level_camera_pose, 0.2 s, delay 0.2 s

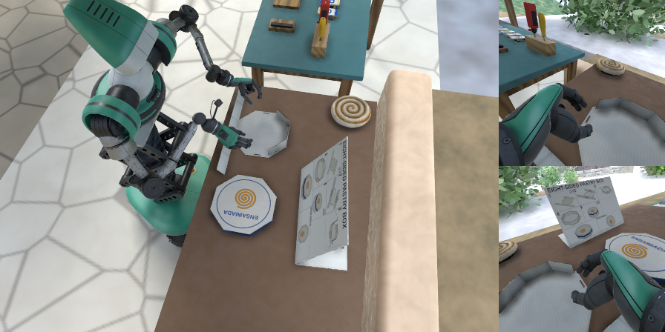R -77 1308 951, 62 71 34, 53 -6 -85, 35, tips 15 22 124, 24 72 126, 6 72 125, -10 40 66, -21 39 59. L -38 1313 1177, 47 70 -54, -78 5 -62, 35, tips 15 -22 125, 23 -71 126, 6 -72 125, -10 -40 66, -22 -39 60. Base. Camera 1405, -4 85 53, 100 5 0
R481827488562571534553494415035t500500500i500500500m500500500r500500500l500500500 L491828544547570446422505438035t500500500i500500500m500500500r500500500l500500500 B500500500

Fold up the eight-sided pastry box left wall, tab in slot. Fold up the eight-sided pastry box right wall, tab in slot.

R479826489563570534553493415035 L489827545548569446422505438034t500499500m500501500 B414521513
